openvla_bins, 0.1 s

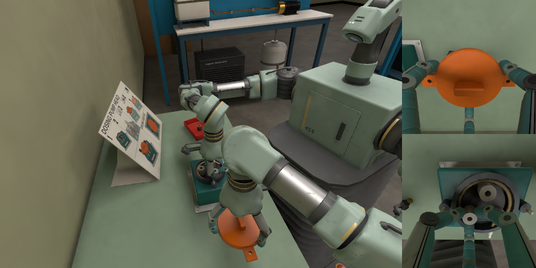R 48 127 753, 7 80 60, 33 -59 74, 18, tips 0 -16 146, 15 9 146, -15 9 146. L 94 215 532, 7 80 60, 65 42 -63, 106, tips 0 61 147, 53 -30 147, -53 -30 147. Base. Camera 669, -7 -79 -60

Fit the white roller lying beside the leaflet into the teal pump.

128 128 128 128 128 128 29 128 119 132 140 134 133 116 134 134 128 128 128 128 128 128 163 128 128 128 128 128 128 128 128 128 128 128 128
